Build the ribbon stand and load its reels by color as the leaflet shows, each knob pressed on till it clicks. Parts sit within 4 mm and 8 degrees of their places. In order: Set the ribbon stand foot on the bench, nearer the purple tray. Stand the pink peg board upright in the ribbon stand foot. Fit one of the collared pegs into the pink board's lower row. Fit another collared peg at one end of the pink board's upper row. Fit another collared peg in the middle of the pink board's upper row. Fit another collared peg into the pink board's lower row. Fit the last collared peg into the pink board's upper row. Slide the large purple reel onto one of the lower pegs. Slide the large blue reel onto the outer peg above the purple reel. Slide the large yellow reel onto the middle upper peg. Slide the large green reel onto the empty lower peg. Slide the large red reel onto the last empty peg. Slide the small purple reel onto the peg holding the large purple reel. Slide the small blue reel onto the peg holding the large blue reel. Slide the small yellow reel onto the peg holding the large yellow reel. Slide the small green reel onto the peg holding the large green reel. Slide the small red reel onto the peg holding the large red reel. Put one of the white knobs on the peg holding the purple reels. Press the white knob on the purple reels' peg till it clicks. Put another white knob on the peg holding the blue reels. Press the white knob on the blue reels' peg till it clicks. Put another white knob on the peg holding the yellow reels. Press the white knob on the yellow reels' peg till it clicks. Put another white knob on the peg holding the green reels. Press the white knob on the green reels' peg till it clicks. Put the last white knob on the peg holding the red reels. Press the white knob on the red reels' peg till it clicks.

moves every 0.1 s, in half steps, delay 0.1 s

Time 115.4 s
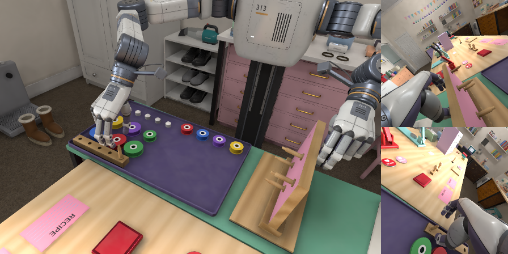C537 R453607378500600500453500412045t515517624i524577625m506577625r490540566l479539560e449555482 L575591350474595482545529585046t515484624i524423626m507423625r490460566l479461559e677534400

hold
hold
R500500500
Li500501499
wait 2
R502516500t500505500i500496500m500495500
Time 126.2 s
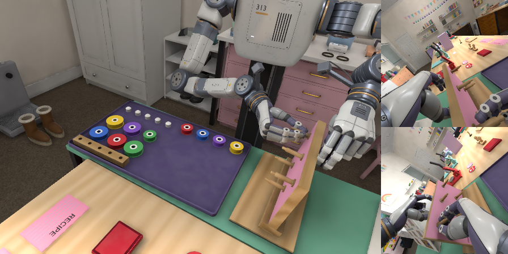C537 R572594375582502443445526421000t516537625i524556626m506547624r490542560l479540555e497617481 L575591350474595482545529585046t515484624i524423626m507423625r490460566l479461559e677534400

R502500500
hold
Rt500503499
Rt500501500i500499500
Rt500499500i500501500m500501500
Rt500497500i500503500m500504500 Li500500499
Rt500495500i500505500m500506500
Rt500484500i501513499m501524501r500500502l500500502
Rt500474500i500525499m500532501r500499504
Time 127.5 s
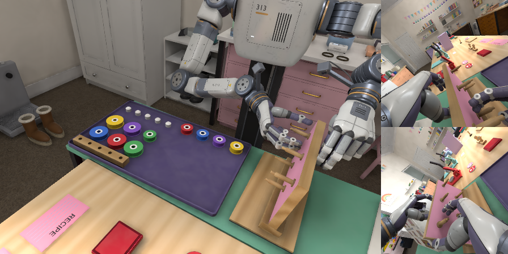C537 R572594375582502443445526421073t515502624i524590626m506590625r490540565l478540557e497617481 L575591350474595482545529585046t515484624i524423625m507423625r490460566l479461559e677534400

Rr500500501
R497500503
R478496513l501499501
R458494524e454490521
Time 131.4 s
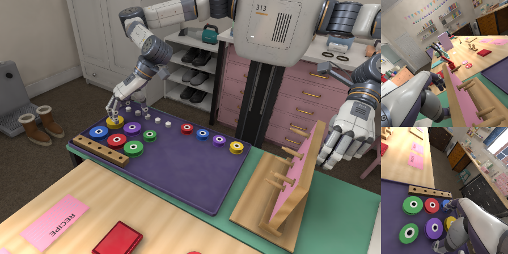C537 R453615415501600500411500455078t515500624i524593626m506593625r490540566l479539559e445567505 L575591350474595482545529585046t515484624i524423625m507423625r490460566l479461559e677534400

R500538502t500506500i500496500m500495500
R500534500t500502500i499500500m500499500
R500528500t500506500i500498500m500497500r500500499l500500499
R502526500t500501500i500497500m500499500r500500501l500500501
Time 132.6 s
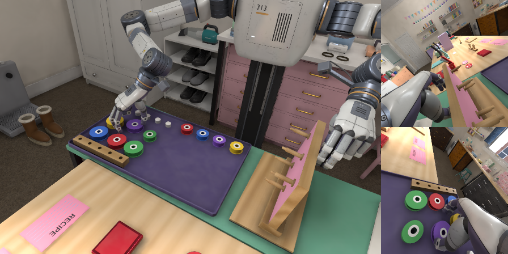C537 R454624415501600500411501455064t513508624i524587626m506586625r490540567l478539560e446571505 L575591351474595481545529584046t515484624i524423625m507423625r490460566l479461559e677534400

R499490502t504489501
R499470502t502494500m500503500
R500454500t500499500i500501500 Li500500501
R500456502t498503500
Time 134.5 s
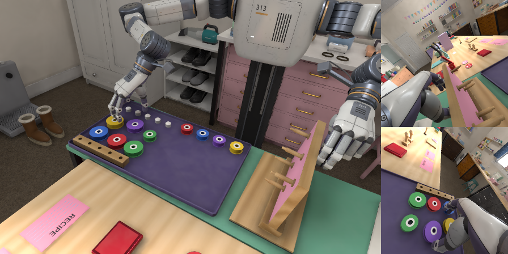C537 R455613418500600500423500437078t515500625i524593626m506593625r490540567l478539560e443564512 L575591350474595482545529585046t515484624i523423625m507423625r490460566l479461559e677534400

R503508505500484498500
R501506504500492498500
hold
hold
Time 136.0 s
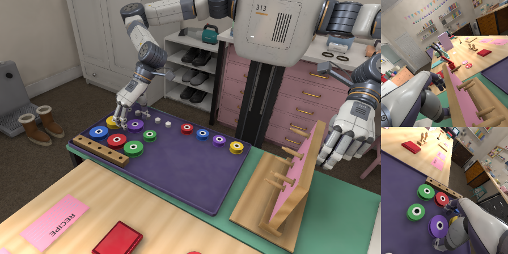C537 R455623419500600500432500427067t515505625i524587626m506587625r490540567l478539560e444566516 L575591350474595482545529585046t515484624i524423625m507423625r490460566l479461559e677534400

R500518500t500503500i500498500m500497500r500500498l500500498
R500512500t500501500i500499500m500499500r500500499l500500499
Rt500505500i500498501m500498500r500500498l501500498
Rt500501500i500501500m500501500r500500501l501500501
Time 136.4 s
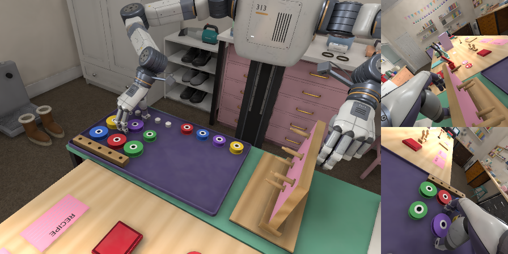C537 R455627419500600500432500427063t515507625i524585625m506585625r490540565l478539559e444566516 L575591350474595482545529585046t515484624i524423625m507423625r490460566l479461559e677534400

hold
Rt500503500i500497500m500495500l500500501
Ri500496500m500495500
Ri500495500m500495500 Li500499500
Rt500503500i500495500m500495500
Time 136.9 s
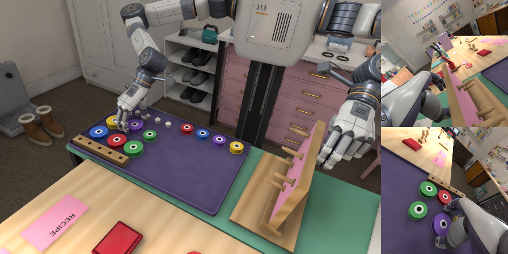C537 R455627419500600500432500427056t515511625i524583626m506581625r490540566l479539559e444566516 L575591350474595482545529585046t515484624i524423625m507423625r490460566l479461559e677534400

Rt500503500i500495500m500495500 Li500499501
Rt500499500i500495500m501500500
Rt500501500i500499500m500499500
Rt500506499i500499499m500498499r500500499l500500499
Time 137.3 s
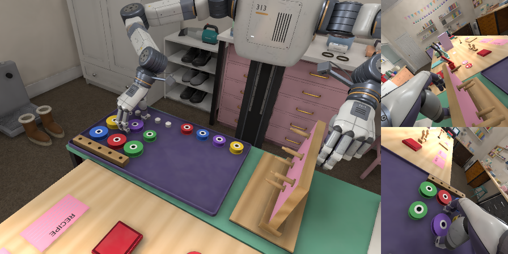C537 R455627419500600500432500427054t515510625i524578626m506579626r490540566l479539559e444566516 L575591350474595482545529585046t515484624i524422626m507423625r490460566l479461559e677534400

Rt500512499i500497500m500495499r500500497l500500497
Rt500513499i499495500m500494499l501500497
Ri499493500m500493499r500500497
Rt501512499i499493499m500492499r500500497l501501497
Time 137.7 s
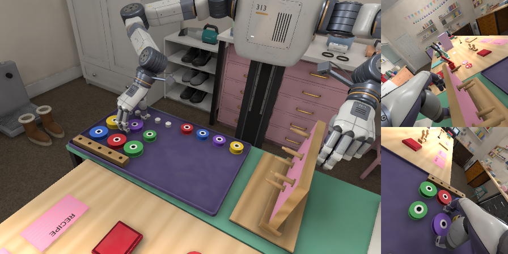C537 R455627419500600500432500427051t515512624i524579626m506579625r490540563l479539557e444566516 L575591350474595482545529585046t515484624i524422626m507423625r490460566l479461559e677534400

Li500501499
Rr500500497
R500496500r500500497l500500498
R500476500
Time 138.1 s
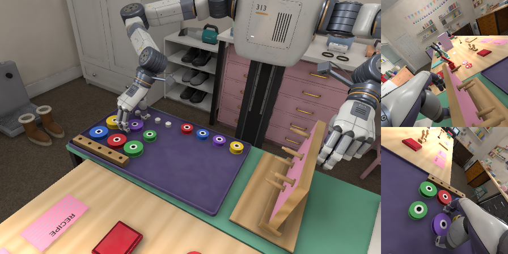C537 R455627419500600500431500427051t516512625i524578625m506578626r490540560l479540554e444566516 L575591350474595482545529585046t515484624i523423625m507423625r490460566l479461559e677534400

R502454500
R512440489496502493500r500501498l500501498
R528442477494504485500
R543458463490504476500 Li500499500
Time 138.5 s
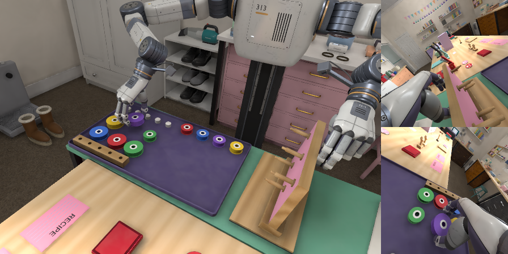C537 R457617418504600498431501428051t516512625i524578625m506578626r490540558l479540552e443564516 L575591350474595482545529585046t515484624i523423625m507423625r490460566l479461559e677534400

R555478454486504468500r499501499l500501499
R560490449486506464500
R562492449486506464500
R562494449486506464500r500502499e507516468
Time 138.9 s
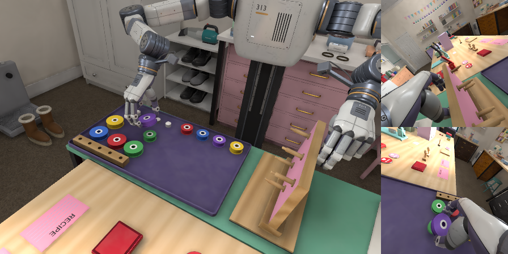C537 R469612408525596489429510430051t516512625i524578625m506578626r490541556l478542551e444566510 L575591350474595482545529585046t515484624i523423625m507423625r490460566l479461559e677534400

R562494449486506464500e509516467 Li501500500
R562494449486506464500e511522469 Li501500501
R564496448483508463500e514528470
R564494448483508463500
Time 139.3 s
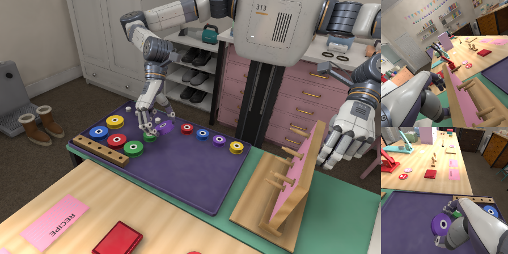C537 R483611397548585478430521431051t516512625i524578625m506578626r490543556l478542551e446570503 L575591350474595482545529585046t515484624i524423626m507423625r490460566l479461559e677534400

R564494448484506465500
R562494449486506464500
R562496449486506464500
R564496448484506465500
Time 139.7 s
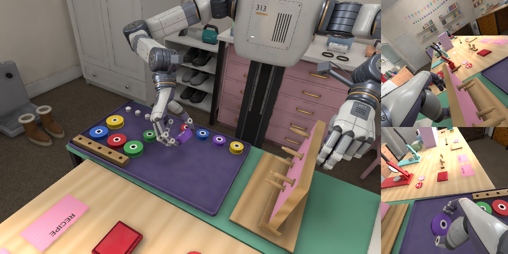C537 R497609385567567467434532432051t516512625i524578625m506578626r490543556l478542551e450577496 L575591350474595482545529585046t515484624i524423626m507423625r490460566l479461559e677534400

R564498448484506465500
R564498448486506464500e534540468 Li500500499
R564496448486508464500e537540467
R566496448486508464500e542544468
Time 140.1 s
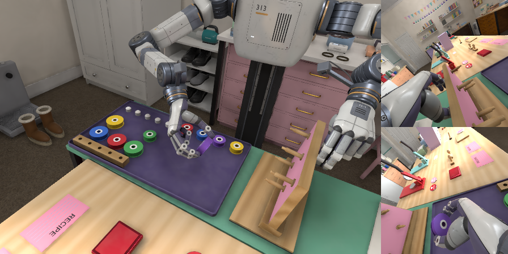C537 R511607374579544458441541431051t516512625i524578625m506578626r490543556l478542551e456586490 L575591350474595482545529585046t515484624i524423625m507423625r490460566l479461559e677534400

R568498447484506465500t499512498m500493498
R570502447485506469500
R570506447487506472500
R569514451491504479500
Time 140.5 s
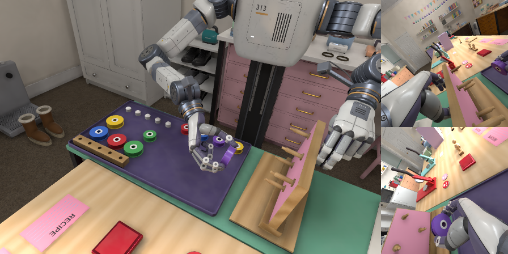C537 R526606363585519451448547428051t515511624i524578625m506577625r490543556l478542551e466595482 L575591350474595482545529585046t515484624i524423625m507423625r490460566l479461559e677534400

R564518458495504487500
R550518470e544520469
R536514479t501513499
R518508488
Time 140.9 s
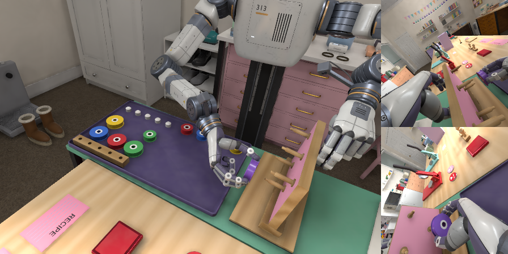C537 R538609355585511449451549428051t514511624i524578625m506577625r490543556l478542551e478602474 L575591350474595482545529585046t515484624i524423625m507423625r490460566l479461559e677534400

Li499500500
Li499500501
hold
hold
Li501500500
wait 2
R509500494
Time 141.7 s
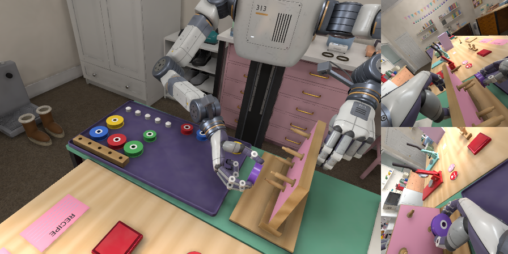C537 R539610354585511449451549428051t515511624i524578625m506577625r490543556l478542551e480603473 L575591350474595482545529585046t515484624i523423626m507423625r490460566l479461559e677534400

R516500488500500502500
R522500487
R518500488
R518502490
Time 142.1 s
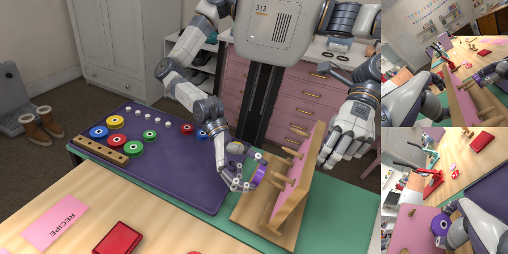C537 R542610352585512449450548428051t515511624i524578625m506577625r490543556l478542551e482603471 L575591350474595482545529585046t515484624i524422626m507423625r490460566l479461559e677534400

R516502490t502513499 Li500501499
R520502489
R524502486
R527502483
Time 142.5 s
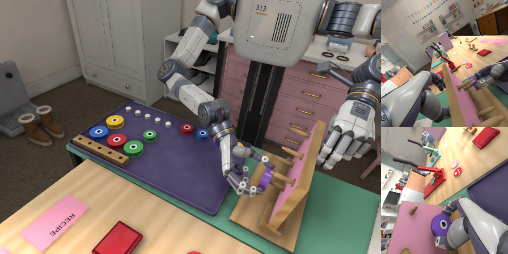C537 R546611350585512449450548428051t516511624i524578625m506577625r490543556l478542551e486603468 L575591350474595482545529585046t515484624i524423625m507423625r490460566l479461559e677534400

R529504483 Li501500500
R525504484
R524502486
hold
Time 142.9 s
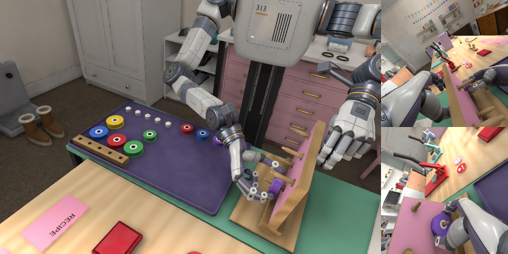C537 R551611346585512449450548428051t516511624i524578625m506577625r490543556l478542551e491604465 L575591350474595482545529585046t515484624i524423625m507423625r490460566l479461559e677534400

R503500497 Li500499500
Li500499501
R502500500
Rt500510500i500496500m500496499
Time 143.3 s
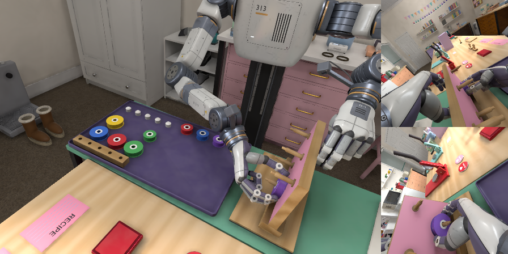C537 R553611345585512449450548428051t516511624i524577625m506577625r490543556l478542551e493604464 L575591350474595482545529585046t515484624i524423625m507423625r490460566l479461559e677534400

Rt500503500i500499500m500498500
Rt500499500i500501500m500501500
Rt500497500i500503500m500503500
Rt500495500i500505500m500505500
Rt500487500i500515500m500517500r500498504l500499504
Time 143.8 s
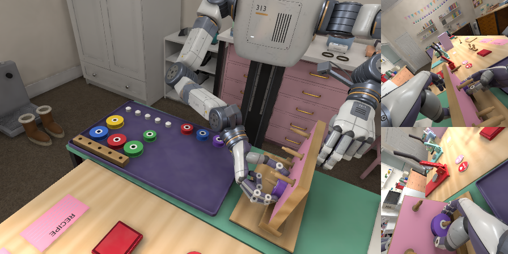C537 R553611345585512449450548428054t516509624i524579625m506579625r490543556l478542551e493604464 L575591350474595482545529585046t515484624i524422626m507423625r490460566l479461559e677534400

Rt500491500i500513500m500514500r500499504l500499503
Rt499495500m500509500r500498507l501498506
Rl500499503
Rr500500504 Li500501499
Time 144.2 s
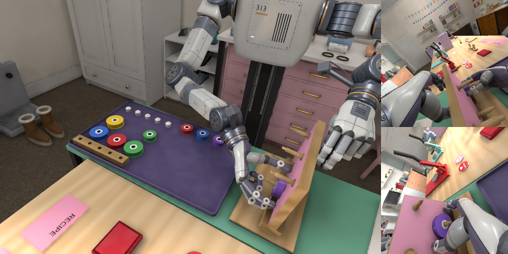C537 R553611345585512449450548428079t516499624i524593626m506594625r490541560l478540554e493604464 L575591350474595482545529585046t515484624i524422626m507423625r490460566l479461559e677534400

R496500501r500500502l500500502
R480494511r500500502
R460486524e458492522
R441482536499498504500r500500502l501500502
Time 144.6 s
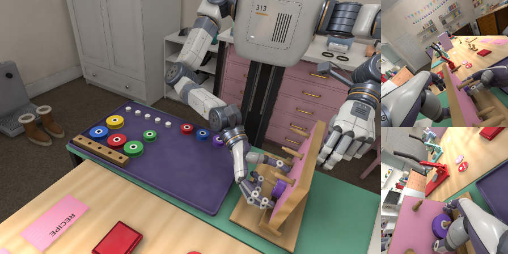C537 R552611346585512449450548428078t515500624i524593626m506593625r490541564l478539558e492604465 L575591350474595482545529585046t515484624i524423625m507423625r490460566l479461559e677534400

R428482541498494509500
R419486541497486515500
R417490540495480524500 Li500499500
R418492537492476528500e412426529 Li500499501
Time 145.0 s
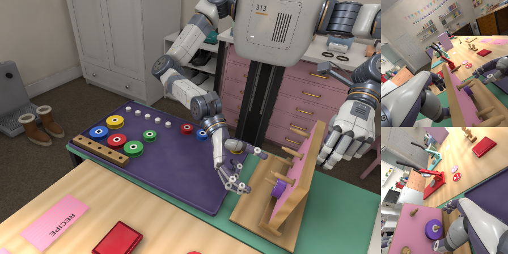C537 R538608354586516452450544425078t515500624i524593626m506593625r490541566l479539559e477599472 L575591350474595482545529585046t515484624i524423625m507423625r490460566l479461559e677534400

R420494535493476530500r500499500
R420494535493476530500
R424496534495474530500
R424496534495474530500
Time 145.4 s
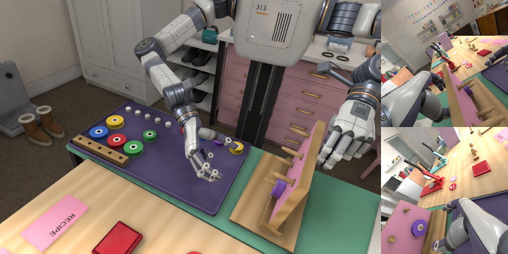C537 R521607362588533465455530416078t515500624i524593626m506593625r490540566l479539559e462586478 L575591350474595482545529585046t515484624i524422626m507423625r490460566l479461559e677534400

R424496534493474530500
R424498536493474530500
R424496536493476530500
R426496536495476530500
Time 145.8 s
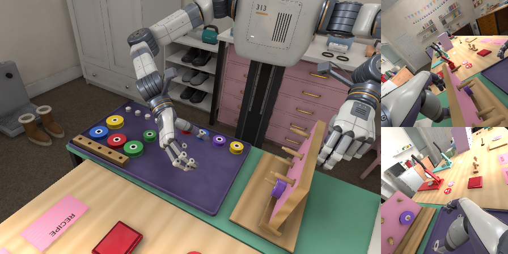C537 R505607370584550479466518408078t515500624i524593626m506593625r490540566l479539559e456580484 L575591350474595482545529585046t515484624i524422626m507423625r490460566l479461559e677534400

R426496534495476530500
R426496534493476532500
R424496536493476532500 Li500501499
R426498536495474530500e486478518
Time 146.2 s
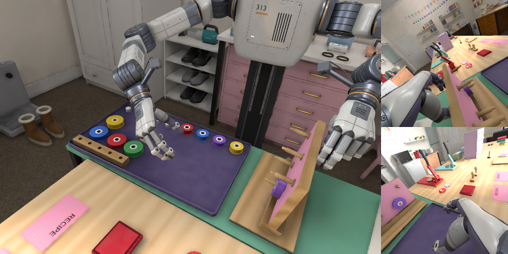C537 R489607377574567490479507402078t515500624i524593626m506593625r490540566l479539559e452577489 L575591350474595482545529585046t515484624i524422626m507423625r490460566l479461559e677534400

R426498536495476530500e485476516 Li501501499
R428498535493476530500e487480515 Li501500500
R426496536493476530500e488480519
R427498538495476530500
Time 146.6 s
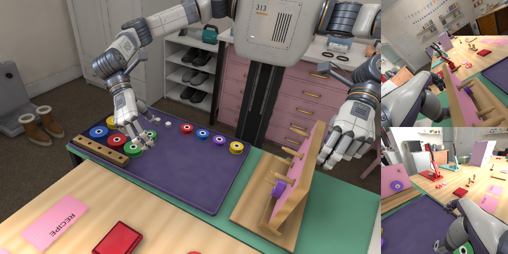C537 R473607385558581498496500400078t515500624i524593626m506593625r490540566l479539559e449573493 L575591350474595482545529585046t515484624i524424625m507423625r490460566l479461559e677534400

R427500538495476530500
R427498538493476530500
R427498538493476530500
R427498538495476532500
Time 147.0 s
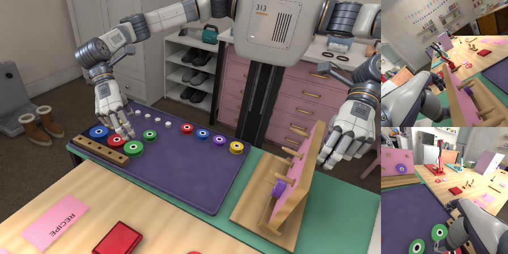C537 R457607393540592502514496401078t515500624i524593626m506593625r490540566l479539559e447569496 L575591350474595482545529585046t515484624i524423625m507423625r490460566l479461559e677534400

R429500537495476532500
R429500537495476530500 Li500499500
R429502537495476530500
R432512534494478528500e494488518 Li499499501
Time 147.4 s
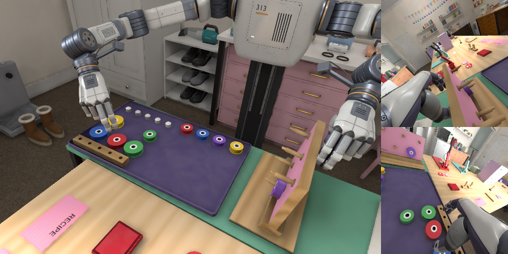C537 R441607401518598503532497405078t515500624i524593626m506593625r490540566l479539559e446567499 L575591350474595482545529585046t515484624i524423625m507423625r490460566l479461559e677534400

R441526530493480524500
R464536521497488515500
R482536510500494508500
R496522501
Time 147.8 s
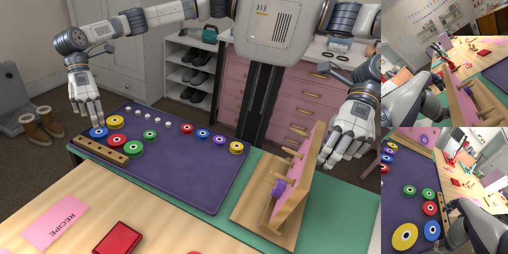C537 R429612407501600500544500410078t515500624i524593626m506593625r490540566l479539559e445566502 L575591350474595482545529585046t515484624i523422626m507423625r490460566l479461559e677534400

hold
R502502500 Li501501499
hold
hold
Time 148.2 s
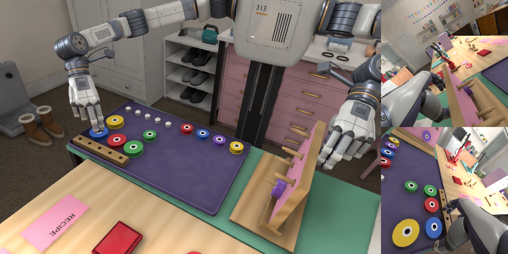C537 R428615407500600500545500411078t515500624i524593626m506593625r490540566l479539559e445567502 L575591350474595482545529585046t515484624i523423625m507423625r490460566l479461559e677534400

hold
hold
R500498500500508500500
R500498500500518500500
R500498502500528500500
